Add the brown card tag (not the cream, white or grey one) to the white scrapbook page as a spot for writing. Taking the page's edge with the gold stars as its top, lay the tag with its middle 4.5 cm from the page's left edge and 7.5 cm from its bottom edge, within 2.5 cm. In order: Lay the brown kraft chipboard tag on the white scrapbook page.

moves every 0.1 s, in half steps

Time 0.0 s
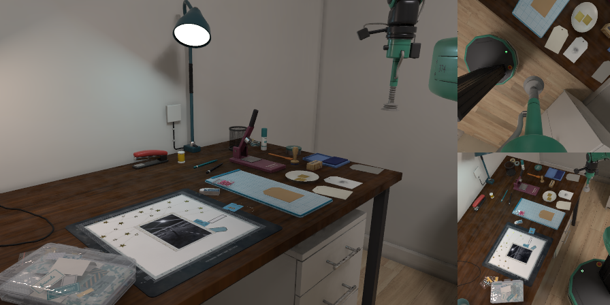C515 R606535486499600501505499600040e601415425

R499498498
R491504500506500499500
R481512502514500498500
R471520505523500498500
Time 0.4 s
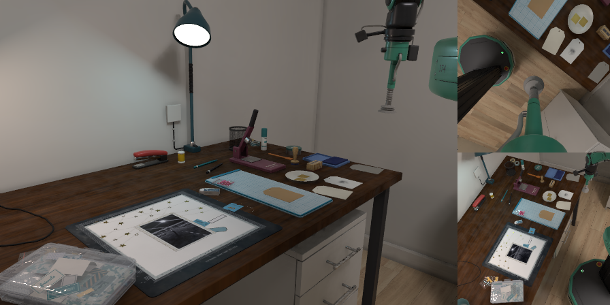C515 R604537487500600507505493600040e600414424

R463526506531500496500
R457530507537500498500
R455530508538500502500
R453532509537500504500
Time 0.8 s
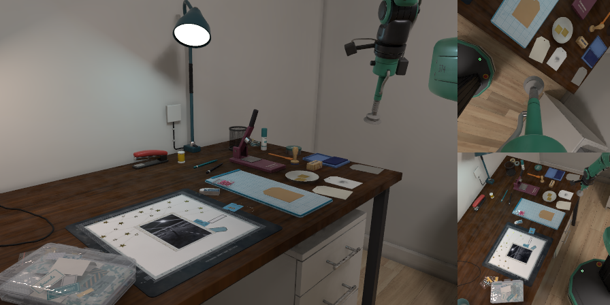C515 R595543489500595532505468595040e596413421

R451536510537498504500
R446540512537498507500
R440544513537498509500
R433548514536498512500
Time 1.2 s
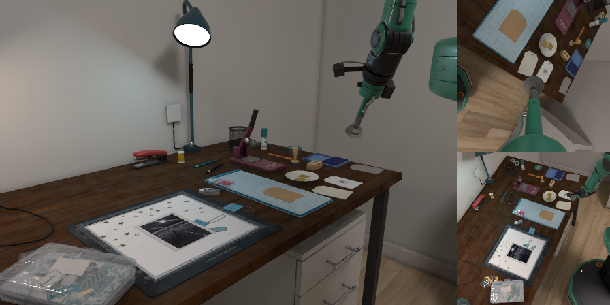C515 R584552491495583555506445583040e591419425

R431556513535498514500
R426562517532496516500
R422566517523494516500
R420568518506494513500
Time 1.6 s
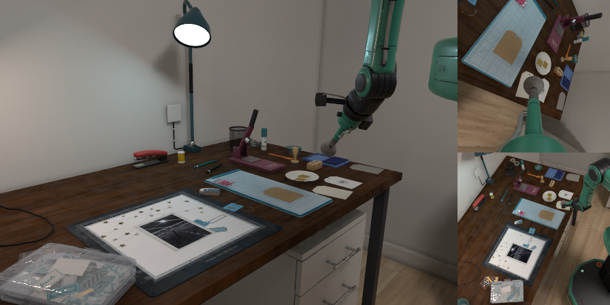C515 R569565495485571569511432572040e583437433

R422572517491496509500
R433566516478496504500
R443560511469496499500
R452552511464498495500
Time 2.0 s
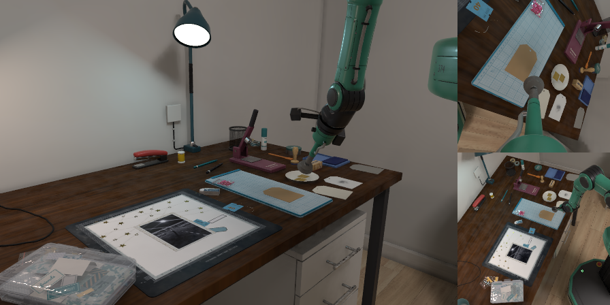C515 R556578498483580558510443581040e575447436

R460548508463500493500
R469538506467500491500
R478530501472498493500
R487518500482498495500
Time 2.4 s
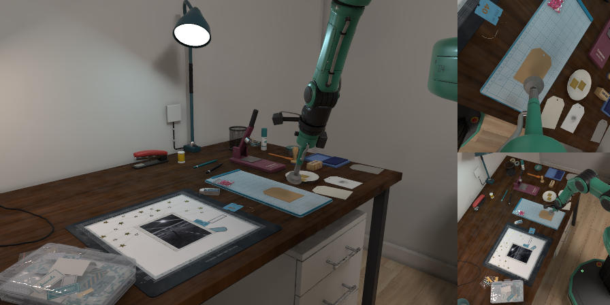C515 R549587499487592536507465593040e571454439

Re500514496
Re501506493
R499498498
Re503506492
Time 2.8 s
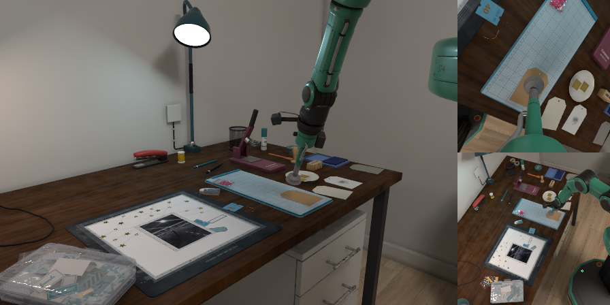C515 R549588500487593534507466594040e571455439

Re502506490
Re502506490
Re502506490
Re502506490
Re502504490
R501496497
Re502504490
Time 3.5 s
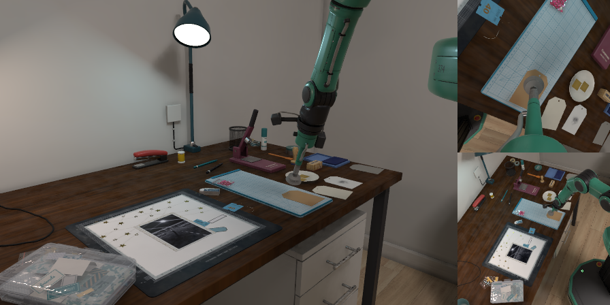C515 R549588499487593534507466594040e571455439

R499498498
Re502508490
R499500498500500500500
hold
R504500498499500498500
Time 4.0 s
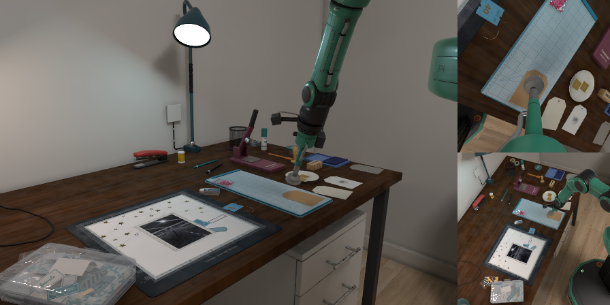C515 R549588499487593534507466594040e571454440

R512504497492500497500
R522512496484500494500
R530518497478500491500
R533522495474500488500
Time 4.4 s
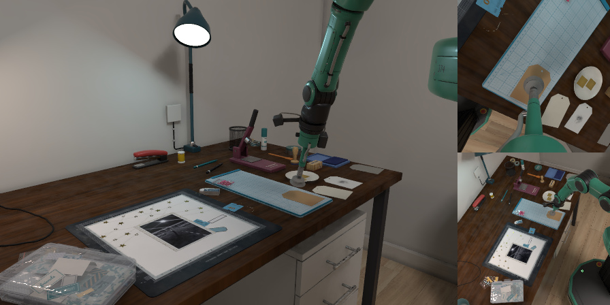C515 R553590499491596525506476597040e572457441

R531526496473500489500
R527530496473500490500
R521532497474500492500
R512530497480500494500
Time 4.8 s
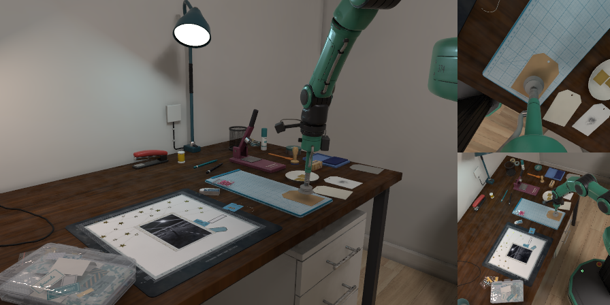C515 R558596499498600505504495600040e575469444

R505526497489500496500
R501520497496500497500
R501512497
R499506498
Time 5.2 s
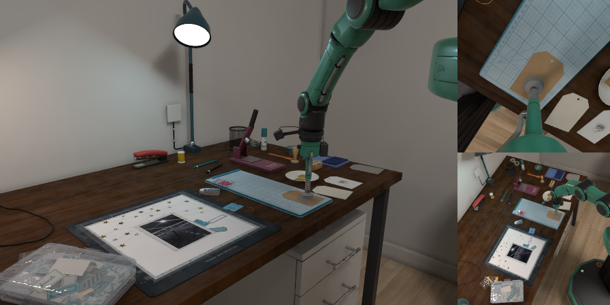C515 R559601498500600500504500600040e575477444

hold
hold
R500498500500500500460
hold
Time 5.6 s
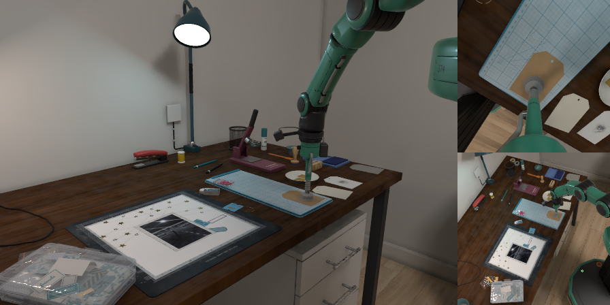C515 R559601499500600500504500600040e575477444

hold
hold
hold
R499492498
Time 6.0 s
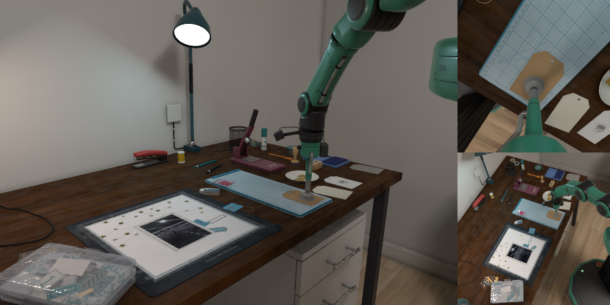C515 R559601498500600500504500600000e575478444

R500478500
R496462500511500504500
R494446496523500507500
R491442491531500510500
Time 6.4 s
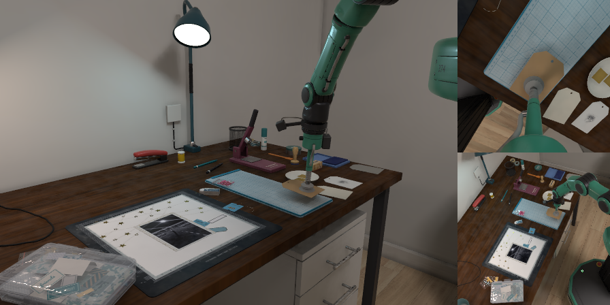C515 R559594498498600508504492600000e575465443

R488448488529500510500
R488466488519500507500
R492484497508500503500
hold
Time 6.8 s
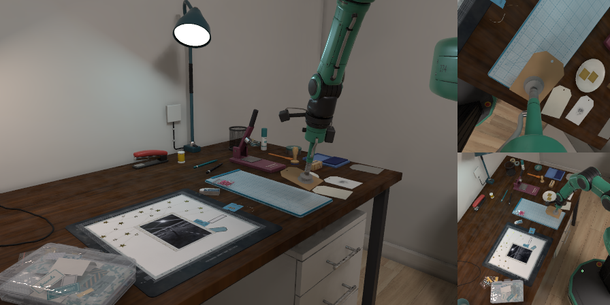C515 R557586496493597523505477597000e574453441

hold
hold
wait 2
R498502501
hold
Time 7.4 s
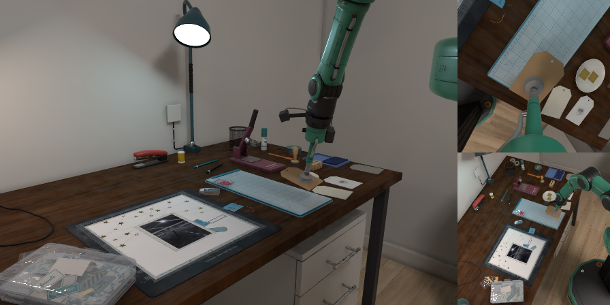C515 R557586496492597523505477597000e574453441

hold
R498500501502500499500
R490494494510500502500
R481486487519500507500
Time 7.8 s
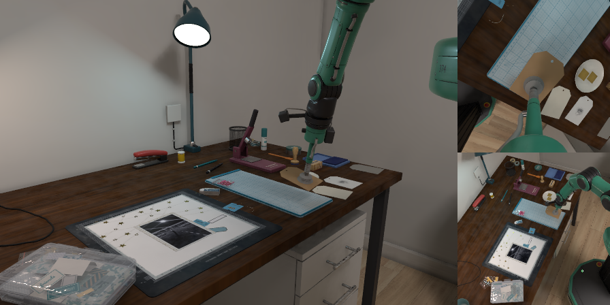C515 R557586497493597524505476597000e574452440

R470480479526500512500
R461478470530500517500
R453476462533498518500
R450476460534498520500
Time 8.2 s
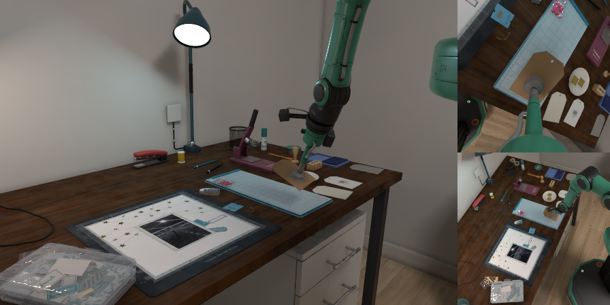C515 R549582490482588545509456589000e570447436

R443478454531498523500
R436480448528496527500
R426482442523494529500
R419482436516494530500
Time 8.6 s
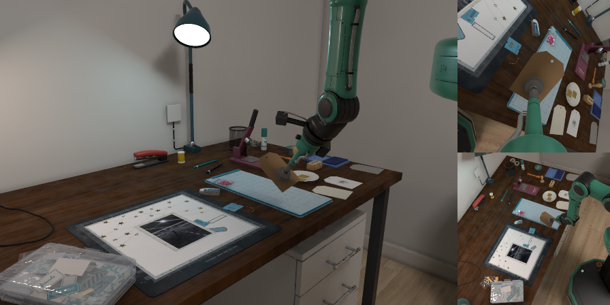C515 R536577479467573560516441580000e563449430

R416486434508494527500
R415490432499492522500
R415494432493490519500
R415496432488490517500
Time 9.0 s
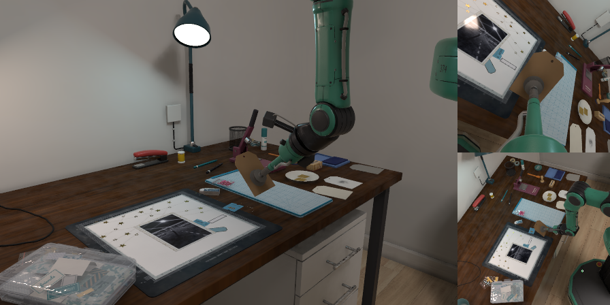C515 R519574464452565559522443579000e552451423

R416502429484490514500
R414506430481492511500
R415510432478492506500
R415512432476492500500
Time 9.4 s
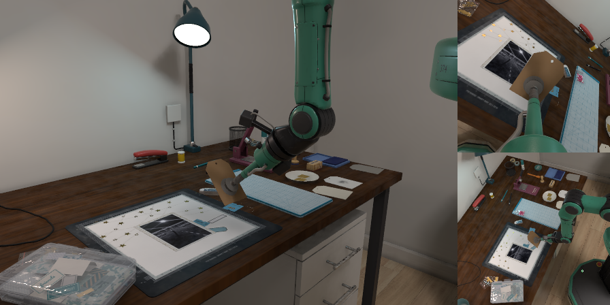C515 R501575449444567548521456587000e543450414

R417516433472492491500
R418522435469494486500
R423526441470496479500
R432530446470496474500
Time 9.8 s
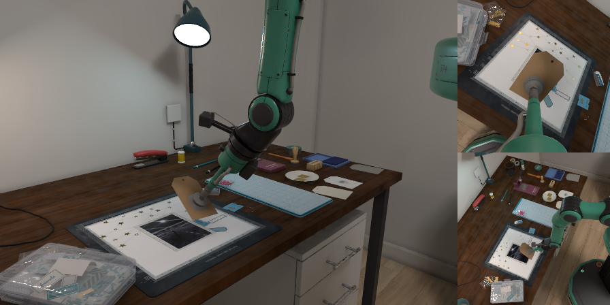C515 R484579435449580531515472595000e535448405

R440530453473498471500
R447534459477498469500
R453538462478498468500
R462542467480500467500
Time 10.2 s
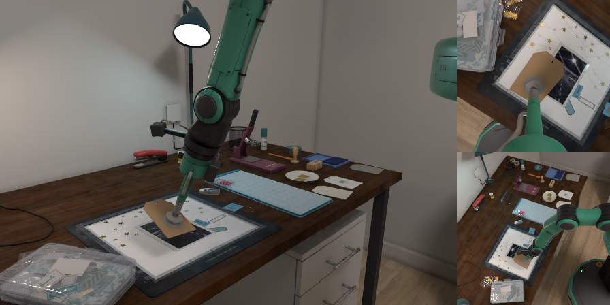C515 R473586426468593515509487599000e529452400

R467544473484500466500
R474546477484500466500
R483544484485502467500
R491542491487502473500
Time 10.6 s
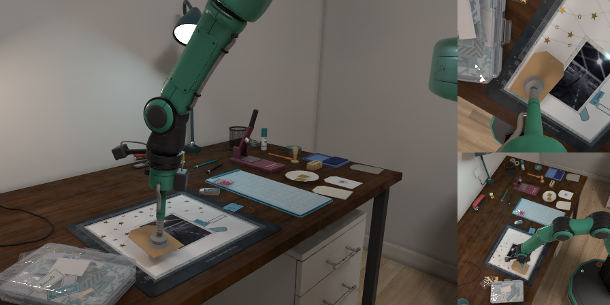C515 R467596420492600504508497600000e524470398

R498536496492500484500
R502530499
R500518500
R501512502
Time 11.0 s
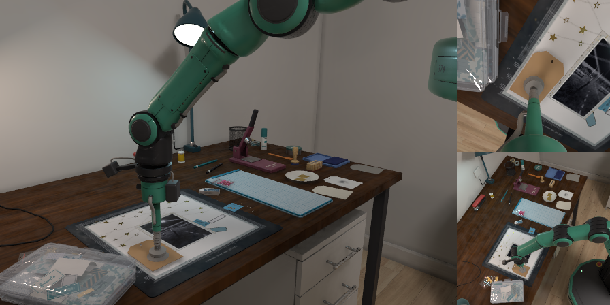C515 R467602420499600500507500600000e524483397

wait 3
R500500500
hold
hold
R501498502
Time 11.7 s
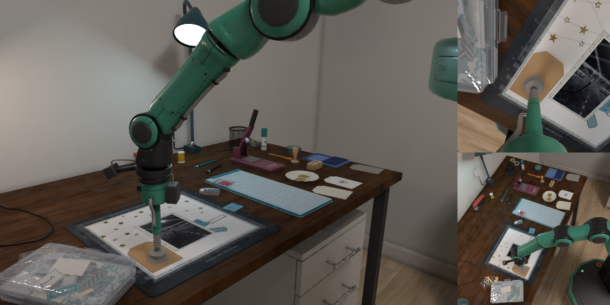C515 R467603420499600501508500600000e524484397

hold
R500498500
R500498500
hold
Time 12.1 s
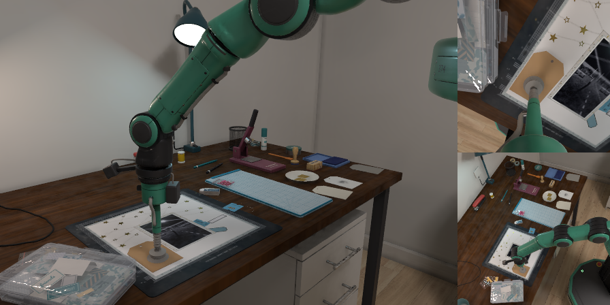C515 R467602420499600501508500600000e524483397

R501500502499500498500
R501500502
hold
hold
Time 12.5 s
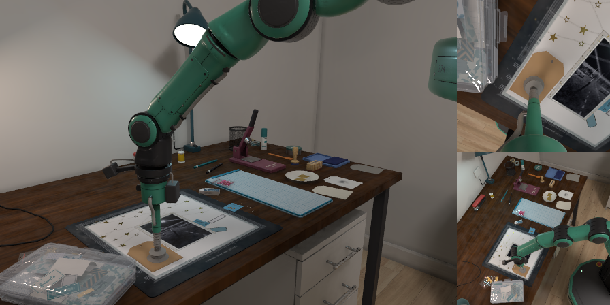C515 R467602420500600500508500600000e524484397

hold
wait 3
R503498501500500500530
hold
hold
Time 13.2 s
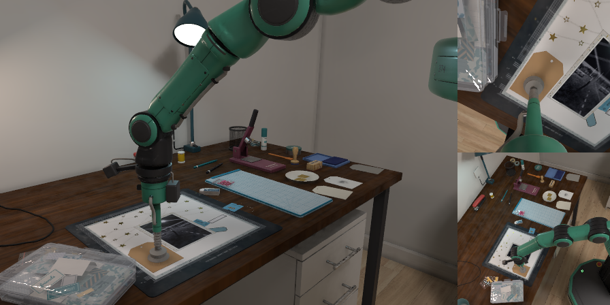C515 R467602420500600500508500600040e524483397

hold
R500490500
R502472499
R500456500503500507500
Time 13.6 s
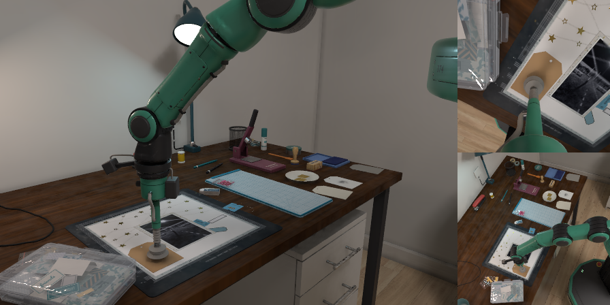C515 R467599420499600501508500600040e524481398

R502448499507500519500
R505444497511500528500
R512440497514500533500
R513438494514500535500
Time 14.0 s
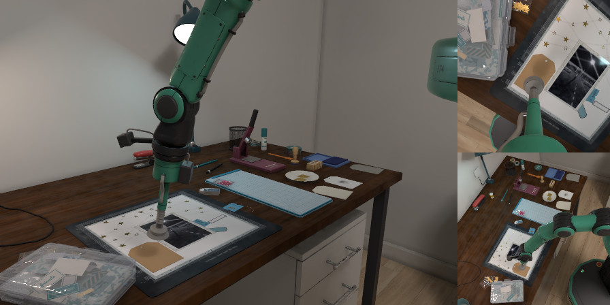C515 R468587420479597509509493599040e525458397

R514438493513500538500
R518438491513500538500
R523440493515500537500
R523440493515498537500
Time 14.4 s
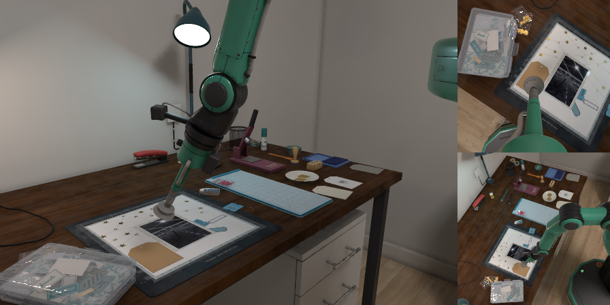C515 R472575418453586519512485598040e531443395

R526442490515498537500
R526446490513500538500
R526452490512500534500
R523462492510500526500
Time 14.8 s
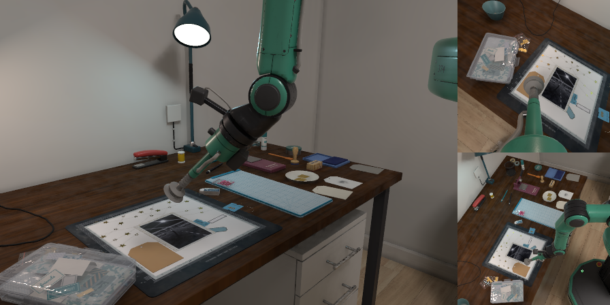C515 R477565416435572525515479597040e535438393

R514478496507500514500
R504492500503500505500
hold
hold
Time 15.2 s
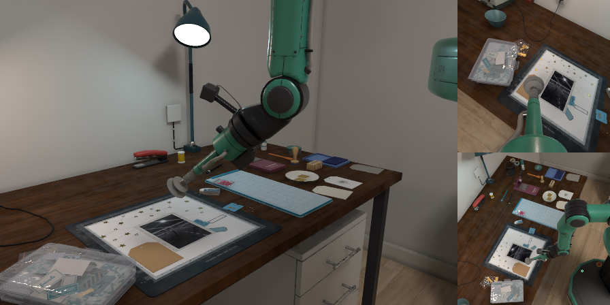C515 R478562415431567527516478596040e536438393

R500500500
hold
hold
hold
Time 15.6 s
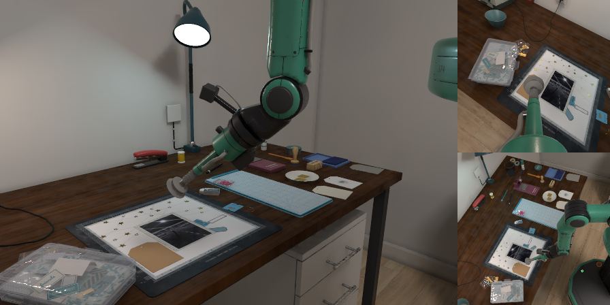C515 R478562415431567527516478596040e536438393

hold
hold
hold
hold
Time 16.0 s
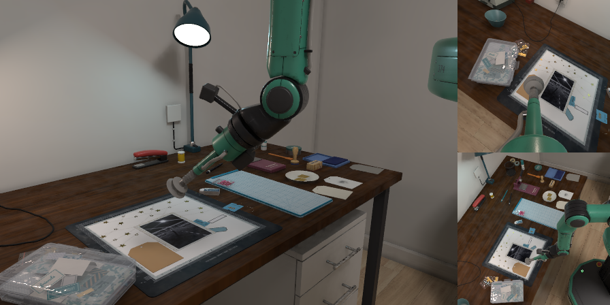C515 R478562415431567527516478596040e536438393

done
